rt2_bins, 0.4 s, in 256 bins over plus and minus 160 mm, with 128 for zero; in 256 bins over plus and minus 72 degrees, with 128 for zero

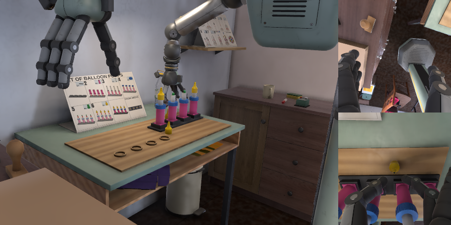R 578 -428 86, 1 -1 -100, -14 -99 1, 26, tips 0 -23 144, 23 100 131, 0 21 147, -23 102 129. L 333 353 323, 0 0 -100, 0 -100 0, 126, tips 0 76 145, 23 -74 147, 0 -74 147, -23 -74 147. Base. Camera -34 743 398, 45 -86 -26, -88 -47 5

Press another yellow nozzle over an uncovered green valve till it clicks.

0 131 128 115 129 128 128 210 128 130 129 128 128 128 128 124 128 128 128 128 128 128 128 128 128 128 0 128 128 128 128 128 128 128 128 128 128 128 128 128 128 128
